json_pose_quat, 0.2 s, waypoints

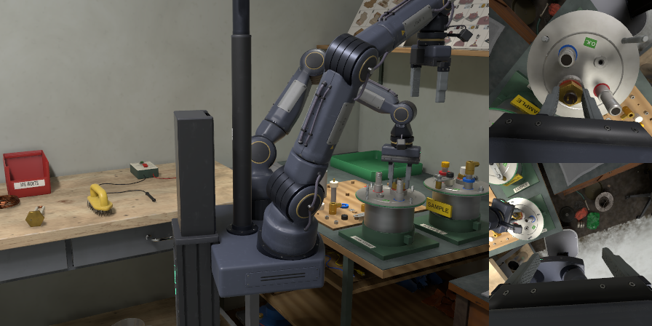R 413 -162 495, 0 0 -100, 0 -100 0, 110. L 486 84 187, 0 0 -100, -82 57 0, 38. Base. Camera -293 -1360 655, 19 95 -25, 98 -20 -1
{"right": {"position": [0.413, -0.162, 0.495], "rotation": [0.000, 1.000, 0.000, -0.001], "gripper": 0.110}, "left": {"position": [0.486, 0.084, 0.187], "rotation": [0.001, 0.465, -0.885, 0.000], "gripper": 0.038}, "base": [0.000, 0.000, 0.000]}

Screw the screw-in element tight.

{"left": {"position": [0.486, 0.084, 0.185], "rotation": [0.001, 0.225, -0.974, 0.000], "gripper": 0.028}, "base": [0.000, 0.001, 0.000]}
